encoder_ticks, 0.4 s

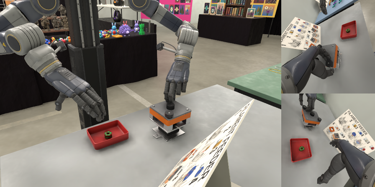R joints 77 60 -89 110 71 -65 -15, 438 -219 169, 0 0 -100, 73 68 0, 96, tips 16 -24 117, 21 117 118, 4 118 119, -12 118 115, -28 115 95. L joints 64 58 -96 104 69 -58 -19, 439 136 121, -1 0 -100, -54 84 1, 37, tips 15 -21 124, 24 -72 125, 7 -73 125, -10 -40 66, -22 -39 60. Torso joints 641. Base. Camera 955 -346 472, -75 49 -44, 55 84 0
2924,2730,1040,3297,2850,1308,1882,96,16,-24,117,21,117,118,4,118,119,-12,118,115,-28,115,95,2772,2711,959,3231,2838,1392,1830,37,15,-21,124,24,-72,125,7,-73,125,-10,-40,66,-22,-39,60,641,0,0,2048

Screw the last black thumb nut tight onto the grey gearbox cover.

2924,2729,1040,3296,2850,1308,1881,96,16,-24,116,21,117,117,4,117,119,-12,118,115,-28,115,95,2764,2519,946,3366,2275,1189,2485,36,15,-20,124,24,-71,125,7,-73,125,-10,-40,66,-21,-39,60,641,0,0,2048
